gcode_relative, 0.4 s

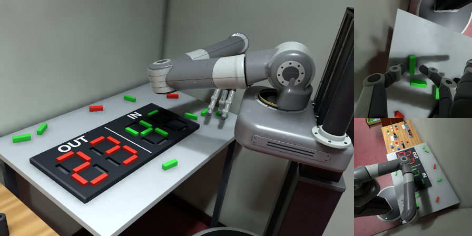R 242 -370 844, 0 6 -100, 10 99 6, 31, tips 0 -29 176, 30 125 157, 0 26 178, -30 124 157. Camera 154 883 1439, 20 -86 -48, -95 -28 11

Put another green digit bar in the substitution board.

G91 G1 X-0.4 Y0.7 Z-12.7 A0.0 B0.0 C0.0 S17.3
M100 (thumb) 0.0 4.9 0.6
M100 (middle) 0.0 -5.3 0.0
